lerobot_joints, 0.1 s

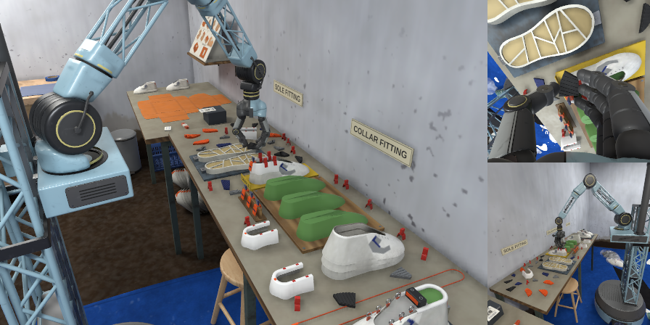R joints -16 40 3 104 -3 37 50, 686 210 152, 0 0 -100, 87 -49 0, 34, tips 0 -28 176, 30 23 177, 0 28 179, -30 23 177. Torso joints 625. Base. Camera 66 -983 717, 39 81 -44, 89 -45 -3
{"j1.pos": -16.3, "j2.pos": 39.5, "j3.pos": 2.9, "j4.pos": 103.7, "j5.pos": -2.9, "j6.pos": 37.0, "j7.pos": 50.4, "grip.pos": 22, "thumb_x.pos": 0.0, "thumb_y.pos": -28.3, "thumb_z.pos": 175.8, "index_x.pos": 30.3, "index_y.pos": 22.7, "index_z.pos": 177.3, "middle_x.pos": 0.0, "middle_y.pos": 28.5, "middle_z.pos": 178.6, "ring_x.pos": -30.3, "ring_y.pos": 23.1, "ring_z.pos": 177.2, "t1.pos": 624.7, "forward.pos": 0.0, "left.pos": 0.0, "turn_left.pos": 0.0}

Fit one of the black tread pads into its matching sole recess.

{"j1.pos": -24.4, "j2.pos": 43.2, "j3.pos": -1.9, "j4.pos": 97.3, "j5.pos": 2.3, "j6.pos": 39.7, "j7.pos": 68.2, "grip.pos": 12, "thumb_x.pos": 0.0, "thumb_y.pos": -24.7, "thumb_z.pos": 174.8, "index_x.pos": 30.3, "index_y.pos": 23.4, "index_z.pos": 177.4, "middle_x.pos": 0.0, "middle_y.pos": 21.8, "middle_z.pos": 177.5, "ring_x.pos": -30.3, "ring_y.pos": 23.7, "ring_z.pos": 177.3, "t1.pos": 624.6, "forward.pos": 0.0, "left.pos": 0.0, "turn_left.pos": 0.0}
